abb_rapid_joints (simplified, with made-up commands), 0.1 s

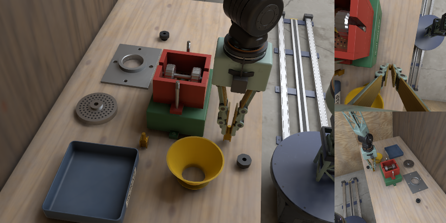R joints -40 39 126 0 15 -50, 496 384 884, -1 -1 -100, -100 0 1, 10. Torso joints 164. Camera 543 1009 1555, 13 -69 -72, -98 -19 1
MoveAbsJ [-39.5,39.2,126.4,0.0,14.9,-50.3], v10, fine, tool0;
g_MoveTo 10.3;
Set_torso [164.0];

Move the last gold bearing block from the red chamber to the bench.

MoveAbsJ [-39.4,40.2,126.6,0.6,13.3,-50.9], v80, fine, tool0;
g_MoveTo 0.0;
